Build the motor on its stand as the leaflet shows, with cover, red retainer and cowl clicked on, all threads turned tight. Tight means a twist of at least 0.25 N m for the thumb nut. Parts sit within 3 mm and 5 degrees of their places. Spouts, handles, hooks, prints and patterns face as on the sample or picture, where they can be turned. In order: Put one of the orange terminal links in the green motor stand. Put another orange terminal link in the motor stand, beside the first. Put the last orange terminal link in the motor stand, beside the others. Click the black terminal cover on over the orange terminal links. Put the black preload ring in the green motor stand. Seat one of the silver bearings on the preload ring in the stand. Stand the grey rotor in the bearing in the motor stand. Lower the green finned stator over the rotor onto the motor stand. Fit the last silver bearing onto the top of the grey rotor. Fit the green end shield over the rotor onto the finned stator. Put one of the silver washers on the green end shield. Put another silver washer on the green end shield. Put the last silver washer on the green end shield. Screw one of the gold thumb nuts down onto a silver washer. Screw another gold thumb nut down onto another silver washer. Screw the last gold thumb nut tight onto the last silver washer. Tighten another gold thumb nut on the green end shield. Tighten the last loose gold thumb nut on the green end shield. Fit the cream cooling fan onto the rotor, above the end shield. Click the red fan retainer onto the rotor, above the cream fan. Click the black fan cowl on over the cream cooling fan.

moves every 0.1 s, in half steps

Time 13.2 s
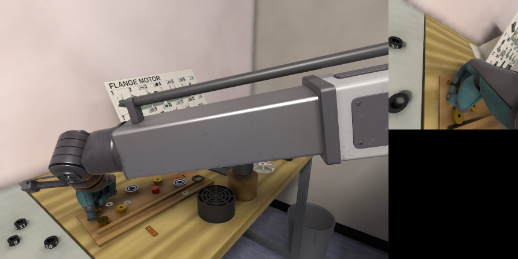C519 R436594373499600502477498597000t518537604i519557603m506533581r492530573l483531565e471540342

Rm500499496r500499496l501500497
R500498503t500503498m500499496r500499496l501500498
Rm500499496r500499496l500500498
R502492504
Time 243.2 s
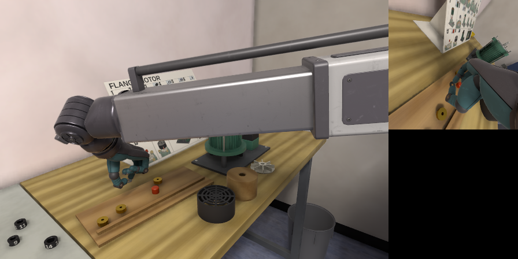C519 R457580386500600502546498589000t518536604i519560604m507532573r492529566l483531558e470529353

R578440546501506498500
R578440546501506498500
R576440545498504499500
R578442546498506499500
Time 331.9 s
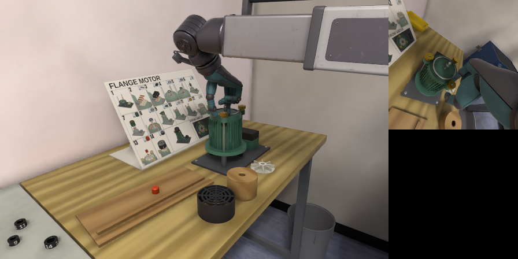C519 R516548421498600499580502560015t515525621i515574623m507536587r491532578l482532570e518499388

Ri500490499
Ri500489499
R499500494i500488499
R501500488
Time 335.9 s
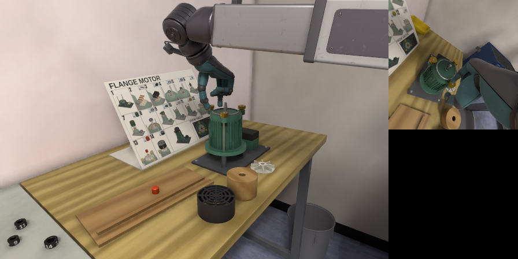C519 R511542421498600499580503560014t515525621i515570623m507536587r491532578l482532570e513494389

Rt499496501i499505500
Rt499485503i499517500
Rt499473502i500527497
Rt500471499i501526495
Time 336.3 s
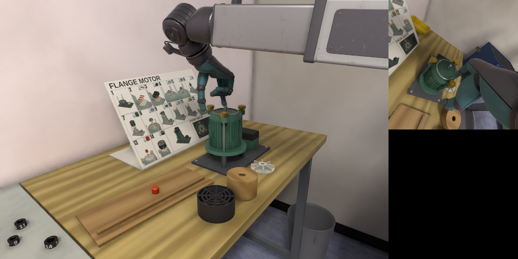C519 R511542421498600499580503560045t514505624i515592622m507536587r491532578l482532570e513494389

Rt501480498
hold
hold
hold
R500500503500496500500t500502500i500498501
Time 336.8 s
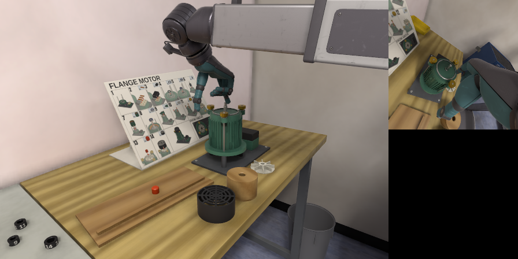C519 R511542421498600499580503560065t515490622i515603619m507536587r491532578l482532570e513494389

R502500501500490500500t500505500i500495502
R503498502500480500500t500508499i500492502
R505498504500472500500t500510499i500491502
R506498502500466500500t500509499i500491500
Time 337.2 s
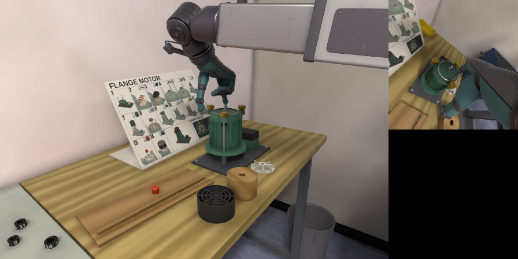C519 R511542421498600499571502570052t515499622i515595621m507536587r491532578l482532570e516494387

R506500502500464500500t500510493i500491495
R508500503500464500500t500511487i500491489
R508500503500464500500t500510487i501491485
R506500502500464500500t500509491i501491489
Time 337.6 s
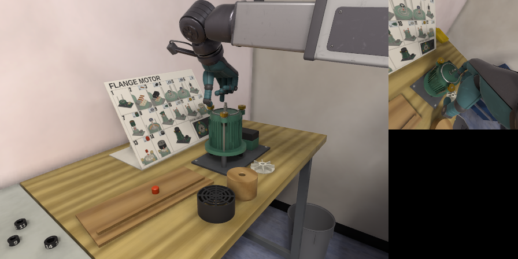C519 R513542421499600498550502586031t516513610i516582611m507536587r491532578l482532570e523494383

R506500502500464500500t501509494i501490494
R508500503502464501500t501505497i501496498
R508500503502464501500t501504498i501497500
R506500502500464500500t500501500i500499500
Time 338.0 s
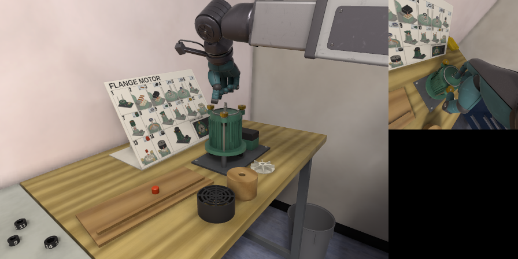C519 R514542422499600498526502597019t517521605i517574605m507536587r491532578l482532570e531494381

R506500502500464500500t500503499i500496499m500499498r500499498l501500499
R506500502502464501500i500498500m499500500r500500499l500500501
R508500503502464501500i500498500l500500501
R508500503500464500500t500504499i500496499m500500498r500499497l501500499
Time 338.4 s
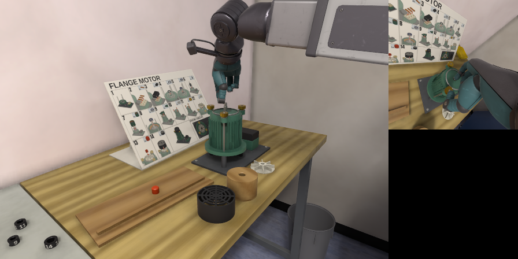C519 R515541422500600499499501600015t517524604i517572605m506536586r491531578l482532570e539494380

R506500505500464500500t500499500i500499500m500501501r500500499l500501501
R505500504502464501500t500499500r500500501
R506500502502464501500r500500501
R506500502500464500500m500500501
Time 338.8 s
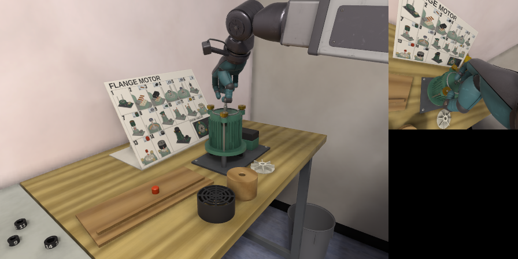C519 R517541422500600500473501596015t517524604i517571605m506536586r491531579l481533570e547495381

R506500502500464500500
R508500503499466502500
R506500502499468502500
R503500502500476500500
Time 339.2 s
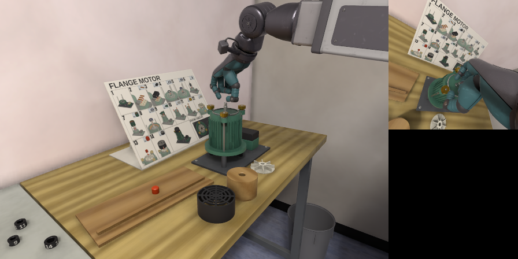C519 R518541422500600499450501586015t517524604i517571605m506536587r491531579l481533570e553495383

R502502501500486500500
R500502503500494500500
R500500503
hold
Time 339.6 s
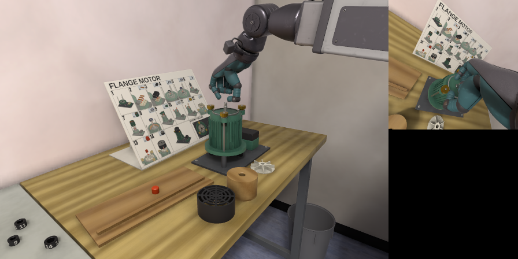C519 R519541422501600500444501583015t517524604i517571605m506536587r491531579l481533570e554495384

hold
R499514502
R500528503
R500542503
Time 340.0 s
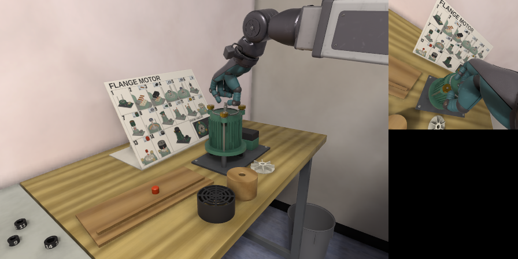C519 R519545423501600500444501583015t517524604i517571605m506536587r491531579l481533570e555497384

R500548503500500503500
R500540503
R500524503
R499512502
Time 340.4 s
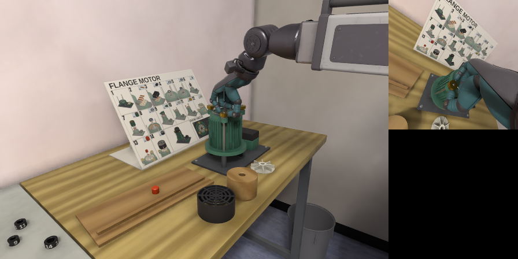C519 R519552423499600500444500583015t517524604i517571605m506536587r491531579l481533570e555503384

R499504502
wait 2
Rt500503500i500497500
Rt501505500i501496500
Ri501496500
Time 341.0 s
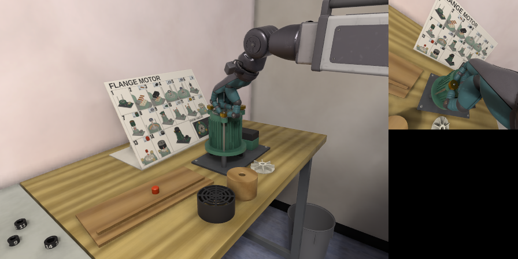C519 R519553423499600500444500583011t517526604i518569605m506536587r491531579l481533570e555504384

Rt500503500i500495500
Rt500502500
Rt500502500i500501500
Rt500502500
Rt500502499i501494498m500500499r500500499l501500500
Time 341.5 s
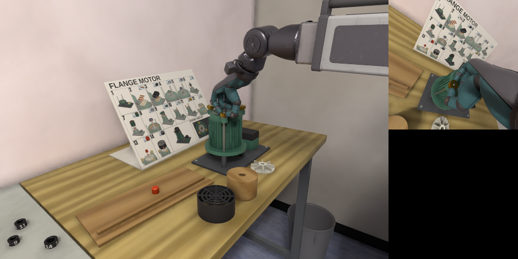C519 R519552423499600500444500583006t517531604i518567605m506536587r491531579l481533570e555504384

Rt502511495i503484492m500499496r500499496l501499497
Rt503520489i505477485m500498496
R500500500500504500500t503523487i505477483m500498496r500499496l502499496
R500500500500514500500t503524486i505476483m500498496r500499496l502500496
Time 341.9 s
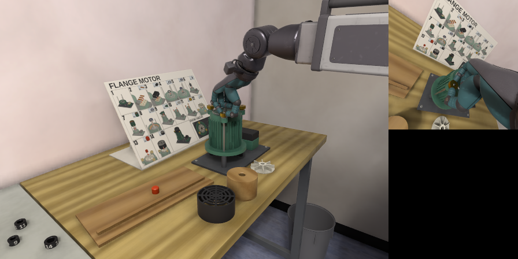C519 R519552423500600500446500584003t517531604i518564605m506534582r491530575l483531566e555504384

R500500500500526500500m501498496r500499496l502500496
R500500500500540500500m501499496r500499496l501499496
R500502500500548500500m500499496r500499496l501499496
R500502500501552498500m500499496r500499496l500499496
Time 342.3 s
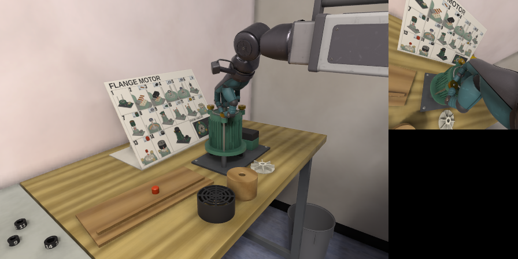C519 R519552423499600499468501595002t517531604i518564605m507533578r491529571l484531561e550503381

R500502500501552498500m500499496r500499496
R500502500503552500500m500499496r500499496l500500498
R500502500503552500500m500500497r500500496
R499502502500552500500
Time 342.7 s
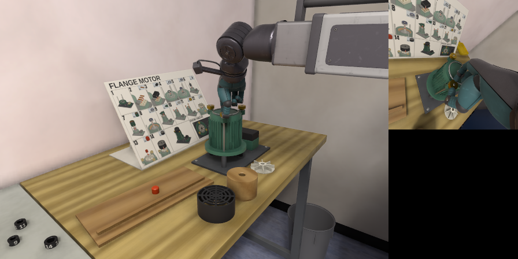C519 R519552422499600500510500599002t517532604i518564605m507532573r492528567l483530557e541503379

R499502502500552500500m500501498r500500497l500501499
R499502502501552498500
R500502500501552498500
R500502500501552498500
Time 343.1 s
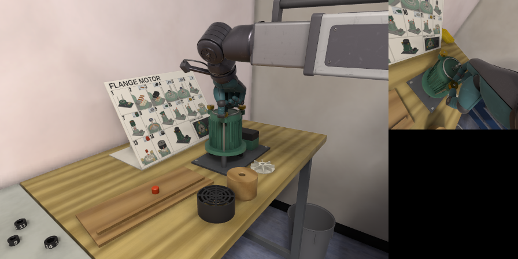C519 R518552422499600500546501589002t514531604i519564605m507533571r492528565l483531556e531503381

R500502500501552498500m500500499r500501498l501500501
R500502500498554499500
R500502500498546499500
R500502500501532498500
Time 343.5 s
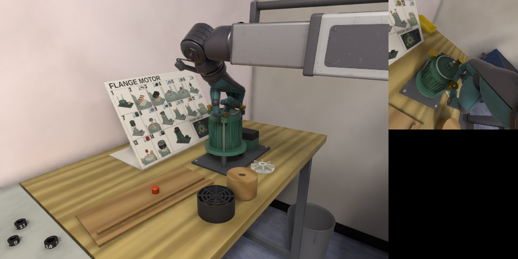C519 R518552422500600500573501568001t512531605i519562603m507533570r492529564l483531556e522503386

R501502498501522498500t509524483i504478484
R498506499500518500500t510525482i504480487
R498506499499518502500
R500506500497518500500
